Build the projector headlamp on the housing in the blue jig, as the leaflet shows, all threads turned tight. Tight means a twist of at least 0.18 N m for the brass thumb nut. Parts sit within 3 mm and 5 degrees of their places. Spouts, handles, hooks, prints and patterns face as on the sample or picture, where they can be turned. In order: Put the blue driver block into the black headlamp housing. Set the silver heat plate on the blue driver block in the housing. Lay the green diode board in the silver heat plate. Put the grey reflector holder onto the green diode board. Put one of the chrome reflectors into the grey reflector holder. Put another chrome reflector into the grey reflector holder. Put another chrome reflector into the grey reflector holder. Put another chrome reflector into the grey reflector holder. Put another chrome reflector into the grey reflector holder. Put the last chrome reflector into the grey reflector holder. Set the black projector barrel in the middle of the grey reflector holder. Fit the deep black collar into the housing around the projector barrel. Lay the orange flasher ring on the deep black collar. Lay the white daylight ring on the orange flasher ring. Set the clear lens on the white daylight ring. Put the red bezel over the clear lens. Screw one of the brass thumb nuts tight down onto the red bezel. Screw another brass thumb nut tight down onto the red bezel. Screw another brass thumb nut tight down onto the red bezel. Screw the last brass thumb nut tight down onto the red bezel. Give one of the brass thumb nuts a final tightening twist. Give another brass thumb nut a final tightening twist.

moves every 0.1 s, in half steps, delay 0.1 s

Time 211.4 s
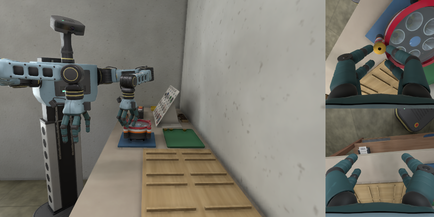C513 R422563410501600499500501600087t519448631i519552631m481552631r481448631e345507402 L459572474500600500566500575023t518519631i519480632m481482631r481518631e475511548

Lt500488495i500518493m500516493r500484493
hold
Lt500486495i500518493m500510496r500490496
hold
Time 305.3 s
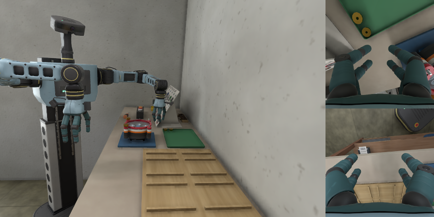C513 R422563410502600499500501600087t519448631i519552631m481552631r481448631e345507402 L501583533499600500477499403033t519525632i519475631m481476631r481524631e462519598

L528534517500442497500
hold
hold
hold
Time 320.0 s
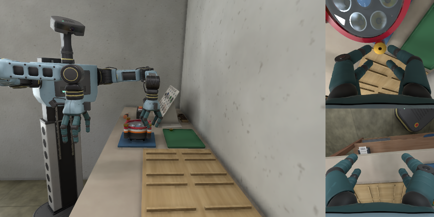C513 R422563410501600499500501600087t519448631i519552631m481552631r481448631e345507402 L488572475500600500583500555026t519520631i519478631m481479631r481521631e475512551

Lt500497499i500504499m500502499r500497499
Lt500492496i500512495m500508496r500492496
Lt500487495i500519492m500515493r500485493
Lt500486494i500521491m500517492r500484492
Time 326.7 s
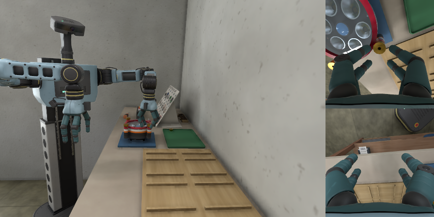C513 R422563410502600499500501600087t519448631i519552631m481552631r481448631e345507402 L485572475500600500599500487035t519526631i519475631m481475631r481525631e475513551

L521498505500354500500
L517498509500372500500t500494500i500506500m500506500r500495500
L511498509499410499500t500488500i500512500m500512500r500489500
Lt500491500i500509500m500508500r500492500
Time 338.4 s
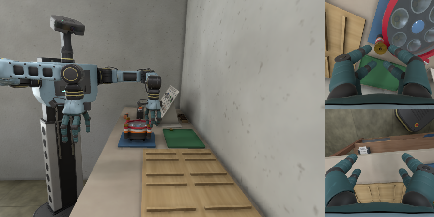C513 R422563410501600499500501600087t519448631i519552631m481552631r481448631e345506402 L490573481500600500457500590036t519527631i519474631m481481629r481519629e476515556

hold
Lm500497501r500503501
hold
hold
L496500507500464500500
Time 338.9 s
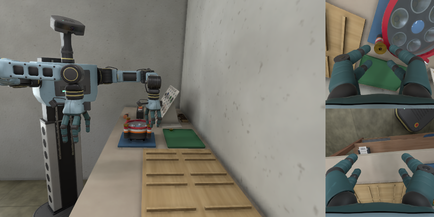C513 R422563410501600499500501600087t519448631i519552631m481552631r481448631e345506402 L490573481500600500457500590036t519526631i519474631m481475631r481525631e476515557

L491500511500426500500
L484498515499388499500
L481498515499366499500e500496511
L477498514497352500500e500494508
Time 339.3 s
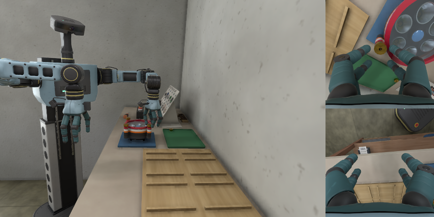C513 R422563410501600499500501600087t519448631i519552631m481552631r481448631e345506402 L489573483501600500425500566036t519526631i519474631m481475631r481525631e476515559

L474498508499346501500
L473498504499344501500
L473498498500344500500
L475498494500344500500
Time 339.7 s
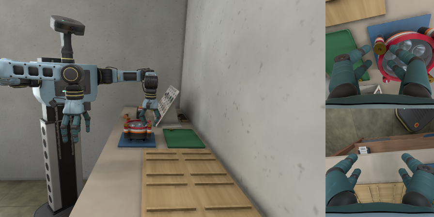C513 R422563410501600499500501600087t519448631i519552631m481552631r481448631e345506402 L486573484500600500400500500036t519526631i519474631m481475631r481525631e476514560

L478500488500342500500e500498486
L482500484500342500500e500496480
L485500481500342500500e499490479
L488498479500342500500e499492476
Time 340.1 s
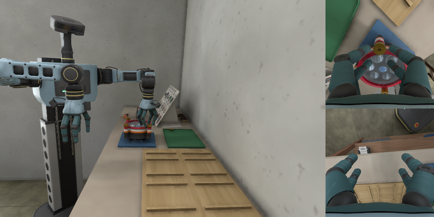C513 R422563410501600499500501600087t519448631i519552631m481552631r481448631e345506402 L482573482500600501443500418036t519526631i519474631m481475631r481525631e476514557

L492498477499342499500
L499496476499344499500
L503498477500344500500
L510500479500342500500
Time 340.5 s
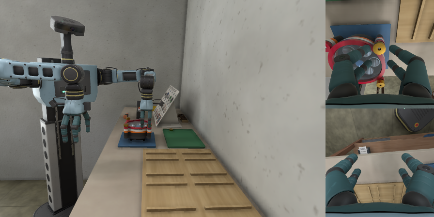C513 R422563410502600499500501600087t519448631i519552631m481552631r481448631e345507402 L481573478500600500515500401036t519526631i519474631m481475631r481525631e476513555

L513500482500342500500
L517498486500342500500
L520498492499344499500e499494484
L521498496499344499500
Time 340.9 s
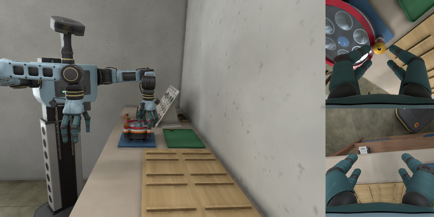C513 R422563410501600499500501600087t519448631i519552631m481552631r481448631e345507402 L484573475499600500590501456036t519526631i519474631m481475631r481525631e475513551

L523498500499346499500
L521498505500354500500
L518500507500372500500t500494500i500506500m500507500r500494500
L511500509500410500500t500488500i500512500m500512500r500488500
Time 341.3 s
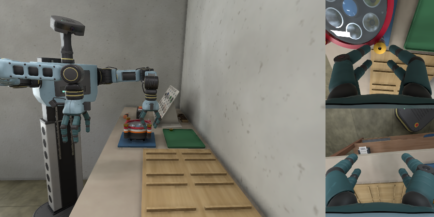C513 R422563410501600499500501600087t519448631i519552631m481552631r481448631e345506402 L488573475500600500593500536036t519526631i519474631m481475631r481525631e475512551

Lr500489500
Lt500497499i500506498m500507498r500494498
Lt500495497i500510496m500509496r500491496
Lt500490495i500517492m500513493r500487493
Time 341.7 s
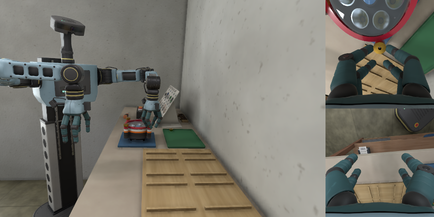C513 R422563410501600499500501600087t519448631i519552631m481552631r481448631e345506402 L489573476500600500578500562022t519519631i519481631m481486631r481514630e475513551

Lm500512494r500488494
Lt500488496i500518493m500510496r500490496
Li500518493
Lt500488496i500519493m500507497
Lr500493497
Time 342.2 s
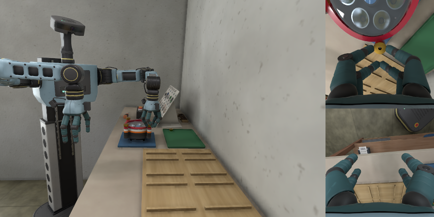C513 R422563410501600499500501600087t519448631i519552631m481552631r481448631e345506402 L489573475500600500578500562020t519518630i519482631m481494627r481506627e475513551

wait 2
L493498498500536500500
L487498496500574500500
L482498495500612500500
L477498497500634500500e499496493
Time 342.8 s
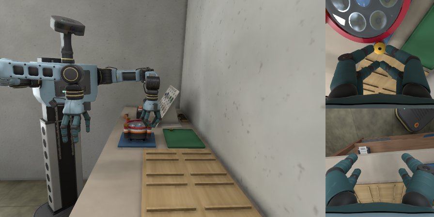C513 R422563410501600499500501600087t519448631i519552631m481552631r481448631e345506402 L488573475500600500593501536019t519518630i519482631m481494627r481506627e475513551

L475498500500648500500
L474498505500654500500
L474498511500656500500
L479498515500658500500
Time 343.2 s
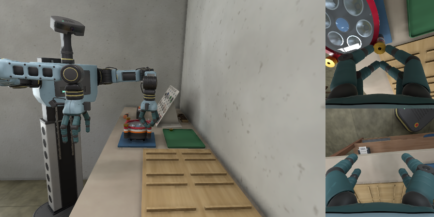C513 R422563410502600499500501600087t519448631i519552631m481552631r481448631e345507402 L484573475499600500594501466019t519517630i519482631m481494627r481506627e475513551

L483498520500658500500
L486498522500658500500
L491498525500656500500e501500518
L497498525501656499500e501500518
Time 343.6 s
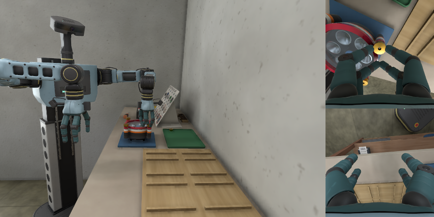C513 R422563410502600499500501600087t519448631i519552631m481552631r481448631e345507402 L481573478499600500526501403019t519517630i519482631m481494627r481506627e476514554

L502498525500658500500e500496520
L507498524500658500500
L512498521500658500500i500520492
L515498519500656500500
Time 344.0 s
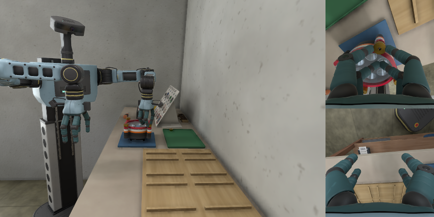C513 R422563410502600499500501600087t519448631i519552631m481552631r481448631e345507402 L482573482500600501443501418019t519517630i519482631m481494627r481506627e476514558

L520498514500656500500
L522498509500658500500
L524498505500658500500
L524498499500658500500e500500500
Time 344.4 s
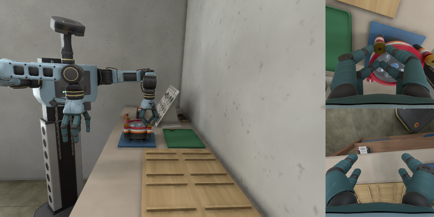C513 R422563410501600499500501600087t519448631i519552631m481552631r481448631e345507402 L485573484500600501402500478019t519517630i519482631m481494627r481506627e476515559

L523498492500658500500e500498492
L521498488500654500500e500498486
L516498485500644500500e500500483
L513498485500628500500t500491497i500515494m500506497r500494497
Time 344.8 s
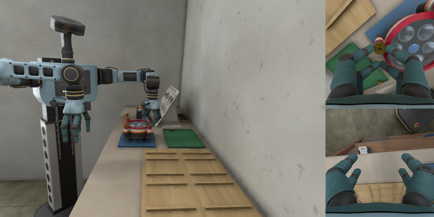C513 R422563410501600499500501600087t519448631i519552631m481552631r481448631e345506402 L489573483500600500426500567019t519518630i519482631m481494627r481506627e476515558

L507498487500590500500t500497499i500505498m500502499r500498499
Lt500501500i500499500m500499500r500501500
Lt500503500i500496500m500497500r500503500
Lt500504500i500495500m500495500r500505500
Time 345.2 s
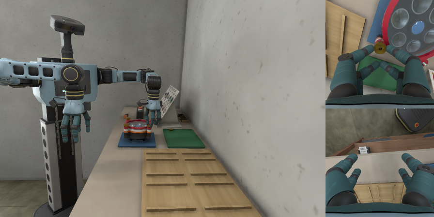C513 R422563410501600499500501600087t519448631i519552631m481552631r481448631e345506402 L490573481500600500456500590022t519520631i519481631m481493627r481507627e476515557

Lt500507500i500493500m500487502r500513502
Li500495500m500486503r500514503
Lt500502500i500497500m500487503r500512503
Lr500508502
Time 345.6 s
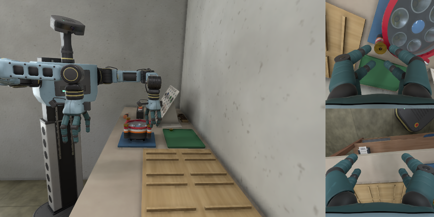C513 R422563410501600499500501600087t519448631i519552631m481552631r481448631e345506402 L490573481500600500457500590035t519526631i519475631m481480630r481520630e476515557

Lm500495501
Lr500503501
hold
hold
L494498506500464500500
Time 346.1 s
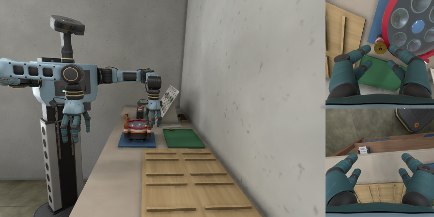C513 R422563410501600499500501600087t519448631i519552631m481552631r481448631e345506402 L490573481500600500457500590035t519525631i519475631m481475631r481525631e476515557

L491498511500428500500
L484498515499388499500
L480498517499366499500
L476498512499352499500e500496508
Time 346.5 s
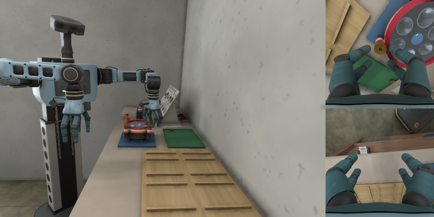C513 R422563410501600499500501600087t519448631i519552631m481552631r481448631e345506402 L489573483501600500425500567035t519525631i519475631m481475631r481525631e476515558

L474498508499346501500e500494503
L475498502499344501500e500494497
L475500500499342501500e500498494
L475500494500342500500e500498489
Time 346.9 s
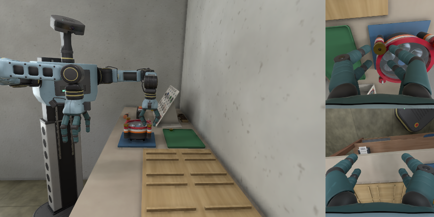C513 R422563410501600499500501600087t519448631i519552631m481552631r481448631e345506402 L485573484500600500402500479035t519525631i519475631m481475631r481525631e476514560

L478498488500342500500e500498486
L480498483500342500500e500498480
L485498481500344500500e500498477
L488498479500344500500e499494476
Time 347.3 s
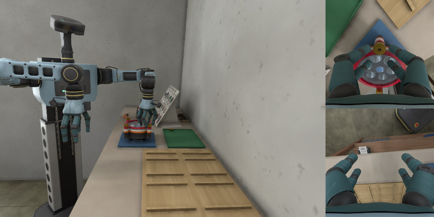C513 R422563410501600499500501600087t519448631i519552631m481552631r481448631e345506402 L482573481500600501453500412035t519525631i519475631m481475631r481525631e476514557

L493498479499344499500
L499498476499342499500
L503498477500342500500
L510498479500342500500
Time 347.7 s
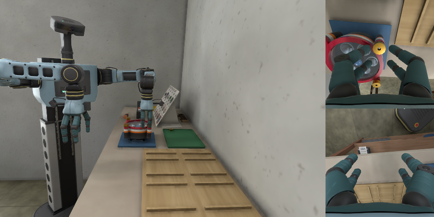C513 R422563410502600499500501600087t519448631i519552631m481552631r481448631e345507402 L482573478500600500525500403035t519525631i519475631m481475631r481525631e476513555

L513500482500344500500
L517500486500344500500
L520500492500342500500e499496484
L521498496499342499500e499492490
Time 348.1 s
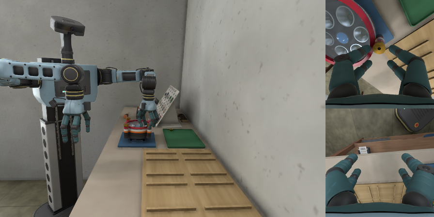C513 R422563410501600499500501600087t519448631i519552631m481552631r481448631e345507402 L484573475499600500594501466035t519525631i519475631m481475631r481525631e475513551

L523498500499344499500
L521498505499356499500
L518498507500372500500t500496500i500505500m500504500r500495500
L511498509500412500500
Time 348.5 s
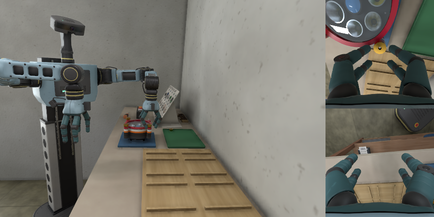C513 R422563410501600499500501600087t519448631i519552631m481552631r481448631e345506402 L488573475500600500590500544033t519525631i519475631m481476631r481524631e475512551

L506498506500450500500r500495500
Lt500496500i500505500m500504500r500495500
Li500505500m500504500r500495500
Lt500496500r500495500
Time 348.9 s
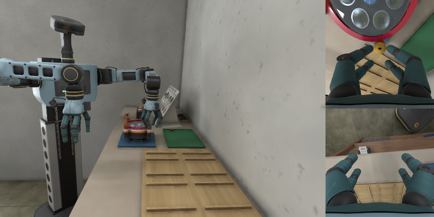C513 R422563410501600499500501600087t519448631i519552631m481552631r481448631e345506402 L489573475500600500578500562024t519520631i519480631m481480631r481518631e475512551

Lt500501500i500499500m500504500r500495500
Li500499500m500504501r500495500
Lr500495500
Lm500504500r500495500
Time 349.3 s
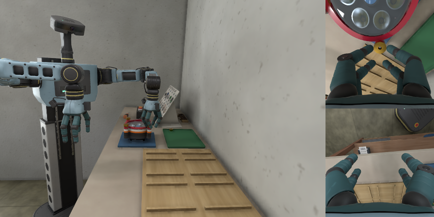C513 R422563410501600499500501600087t519448631i519552631m481552631r481448631e345506402 L489573475500600500578500563025t519521631i519480631m481484631r481513631e475512551

Lm500505500r500495500
Lm500505500r500495500
Lm500505500r500495500
Lm500505500r500496500
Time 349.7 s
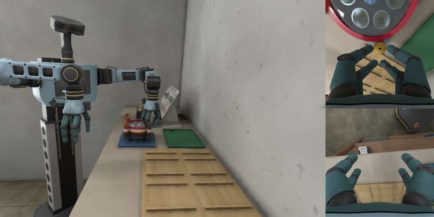C513 R422563410501600499500501600087t519448631i519552631m481552631r481448631e345506402 L489573475500600500578500562025t519521631i519480631m481489631r481508631e475512551

Lm500505500r500497500
Li500501500r500499500
Lt500488496i500520492m500518490r500481490
Lt500496500i500505499m500504499r500498499
Li500506498m500507497r500493497
Lt500485494i500524489m500525485r500476485
Lt499473486i500540475m500539469r500462469
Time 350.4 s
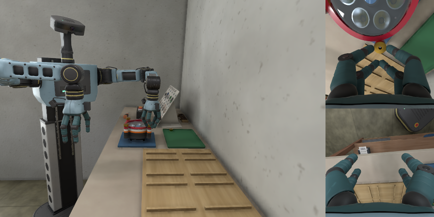C513 R422563410501600499500501600087t519448631i519552631m481552631r481448631e345506402 L489573475500600500578500562021t519519631i519482631m481494631r481505631e475512551

Lt499469482i500545467m500543461r500458460
Lt500471483
Li500544467m500542461r500458460
hold
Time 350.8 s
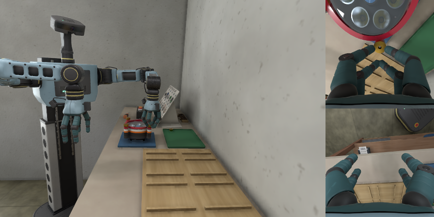C513 R422563410501600499500501600087t519448631i519552631m481552631r481448631e345506402 L489573475500600500578500562017t518516629i519483631m481495631r481504631e475512551

Lt501472485
hold
hold
L490500501500536500500
L484502498500572500500
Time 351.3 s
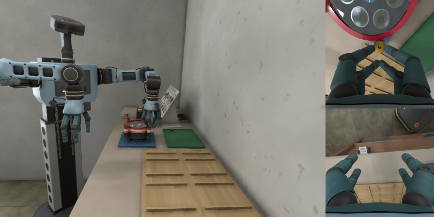C513 R422563410501600499500501600087t519448631i519552631m481552631r481448631e345506402 L489573475500600500578500562017t519516629i519483631m481495631r481504631e475512551

L477502497500612500500
L476502498500634500500
L475500502500648500500
L473500507500654500500e500498500
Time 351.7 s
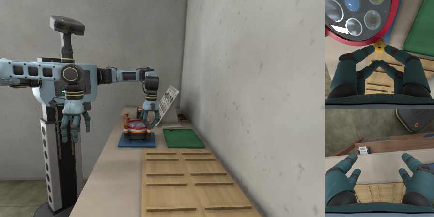C513 R422563410502600499500501600087t519448631i519552631m481552631r481448631e345506402 L486573474500600500600500509016t519516629i519483631m481495631r481504631e475513551

L476502512500656500500
L480502517501656499500
L484500521501656499500
L488500522500656500500i500545466
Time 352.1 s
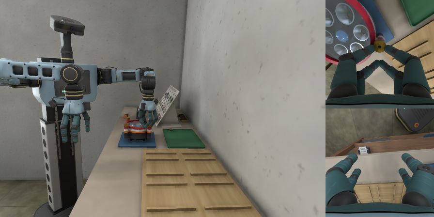C513 R422563410502600499500501600087t519448631i519552631m481552631r481448631e345506402 L482573476500600500573500432016t519516629i519483631m481495631r481504631e476513552

L494500525501658501500
L500502525501656501500t499474486i500545465
L504506524501646501500i500540470r500458461
L510508519500628500500e500498517
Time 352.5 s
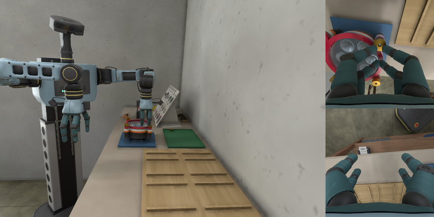C513 R421563410502600499500501600087t519448631i519552631m481552631r481448631e345506402 L480572480500600501498501400008t519512627i519487629m481495631r481504631e476514556

L508508511500590500500e500498511
L507506504500552500500
L504506501
hold
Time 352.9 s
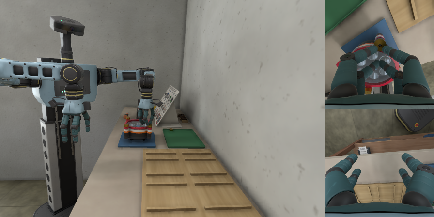C513 R422563410502600499500501600087t519448631i519552631m481552631r481448631e345507402 L481572482500600501454501411008t519512628i519488629m481495631r481504631e476513557

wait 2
Li500538471m500542462
Lt500484492i500529482m500531476r500469476
Lt500500499i500507496m500504494r500496494
Lt500511503i500489502m500482500r500519500
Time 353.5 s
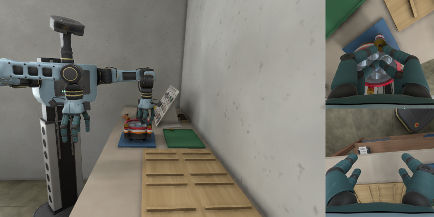C513 R422563410502600499500501600087t519448631i519552631m481552631r481448631e345507402 L481572482500600501451501413008t519513628i519488629m481495631r481504631e476513558

Lt500513504i500485503m500480501r500521501
Lt500515504i500482504
Lt500509502i500483503
Lt500502500i500484503
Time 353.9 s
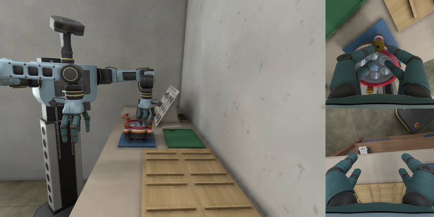C513 R422563410502600499500501600087t519448631i519552631m481552631r481448631e345507402 L481572482501600500451501413026t518525631i519482629m481479631r481521631e476513558

L503508500499494501500t500498499i500484503
L500504497499466501500i500492502
L493498493499434501500i500503500
L492496489500408500500i500507499
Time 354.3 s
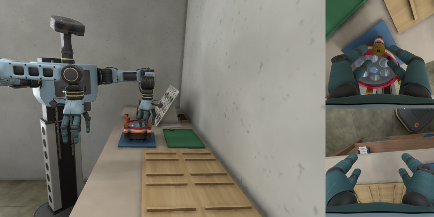C513 R422563410501600499500501600087t519448631i519552631m481552631r481448631e345507402 L482573481500600500455500411043t518526631i519467632m481475631r481525631e476514557

L493498484500402500500t500496500i500506499m500505500r500495500
L497500489500424500500i500506500
Lt500496501i500505500m500505500r500494500
L499500499t500496500i500505500m500506500r500494500
